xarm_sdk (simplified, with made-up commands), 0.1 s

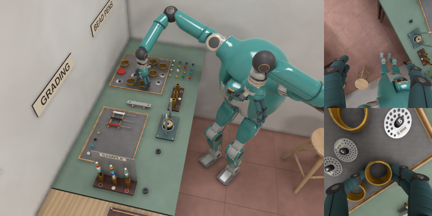R 387 -510 24, 0 -1 -100, 2 100 -1, 54, tips 0 -36 145, 12 35 146, -12 35 146. L 431 218 444, 0 0 -100, 0 -100 0, 126, tips 0 75 145, 12 -74 147, -12 -74 147. Base. Camera 1127 515 1222, -44 -49 -75, -76 65 2
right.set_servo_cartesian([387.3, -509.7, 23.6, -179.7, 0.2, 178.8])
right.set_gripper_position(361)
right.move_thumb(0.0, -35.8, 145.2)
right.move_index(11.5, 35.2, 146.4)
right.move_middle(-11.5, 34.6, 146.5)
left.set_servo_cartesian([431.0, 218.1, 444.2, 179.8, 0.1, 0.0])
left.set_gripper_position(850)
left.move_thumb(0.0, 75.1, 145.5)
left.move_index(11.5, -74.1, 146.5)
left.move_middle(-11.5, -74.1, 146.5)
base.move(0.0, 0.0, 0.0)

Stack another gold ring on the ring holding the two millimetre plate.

right.set_servo_cartesian([387.3, -509.7, 25.6, -179.7, 0.2, 178.8])
right.set_gripper_position(245)
right.move_thumb(0.0, -7.8, 136.3)
right.move_index(11.5, 13.2, 141.4)
right.move_middle(-11.5, 13.6, 141.5)
left.set_servo_cartesian([431.0, 218.0, 444.1, 179.8, 0.1, 0.0])
